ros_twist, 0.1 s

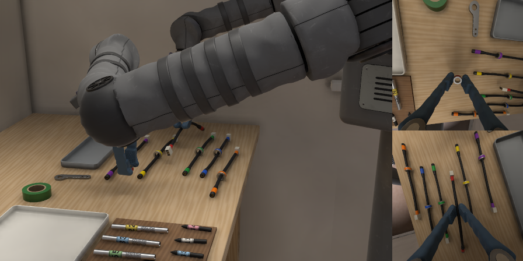R 638 -132 855, -9 27 -96, 96 29 -1, 6. L 575 146 845, 6 -15 -99, 34 -93 16, 20. Camera -199 946 1295, 56 -76 -32, -81 -59 -1

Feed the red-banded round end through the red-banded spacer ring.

right_twist: {linear: {x: 0.003, y: 0.024, z: 0.118}, angular: {x: 0.23, y: 0.21, z: -0.41}}
right_gripper: {position: 0.000}
left_twist: {linear: {x: 0.002, y: -0.033, z: 0.084}, angular: {x: -0.59, y: -0.20, z: 0.01}}
left_gripper: {position: 0.000}
